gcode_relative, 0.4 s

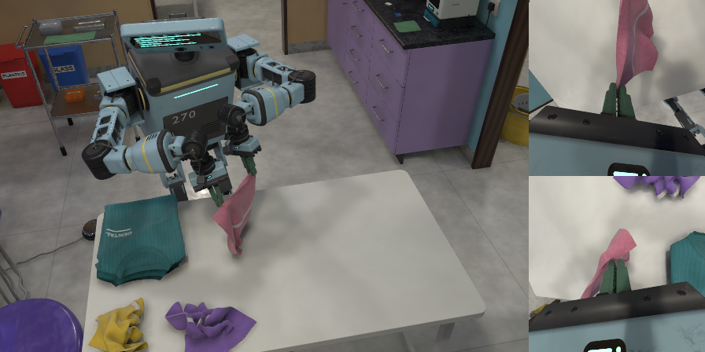R 572 -125 1078, 27 14 -95, -20 -96 -20, 2. L 493 30 1077, 27 13 -95, -86 -41 -30, 4. Base. Camera 1676 -516 2172, -68 34 -65, 48 88 -5

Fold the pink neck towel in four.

T1 G91 G1 X-10.4 Y5.2 Z21.9 A5.5 B-1.4 C-14.7 S0.0
T2 G91 G1 X4.9 Y9.6 Z21.2 A1.1 B-3.3 C-5.2 S0.0
